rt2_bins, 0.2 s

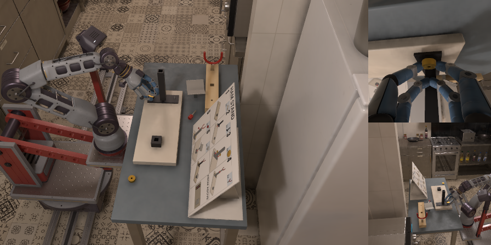R 550 25 63, 68 -4 -73, 6 100 1, 20, tips 18 -18 147, 18 18 146, -18 4 146, -18 -5 146. Base. Camera 784 -1029 1121, -6 64 -76, 100 7 -2

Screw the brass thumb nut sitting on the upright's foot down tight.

0 128 128 128 128 128 128 239 127 106 139 129 155 143 128 156 148 128 100 148 128 128 128
